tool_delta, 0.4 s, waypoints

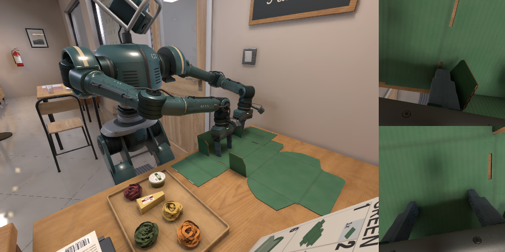R 149 419 692, 11 99 -10, -67 0 -74, 80. L 258 402 841, -8 99 -8, -75 -11 -65, 0. Base. Camera 1235, -1 40 92, 100 2 0

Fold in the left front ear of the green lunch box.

R499501512501500500500 L432469487524500500500 B500500500
